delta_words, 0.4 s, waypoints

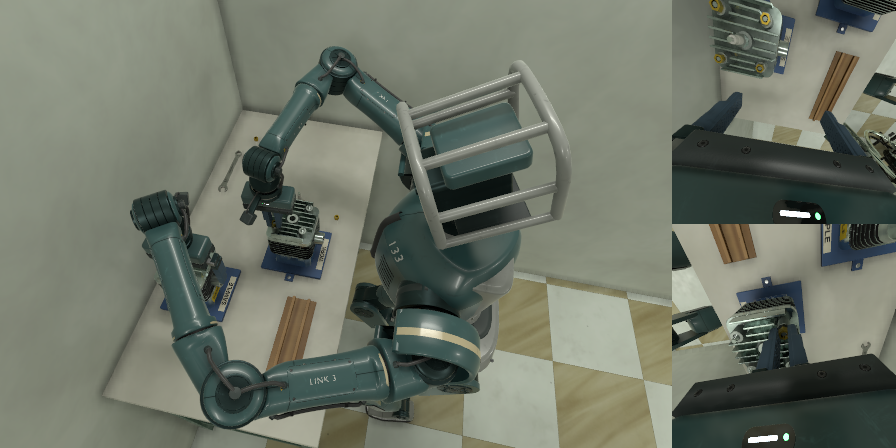R -141 820 536, 0 100 0, -99 0 15, 12. L -279 739 363, 0 100 0, 98 1 -21, 110. Base. Camera 1016, 1 84 54, 100 -1 0

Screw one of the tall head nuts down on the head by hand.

R near 2 cw 53 close 3 L near 1 ccw 1 B499500500
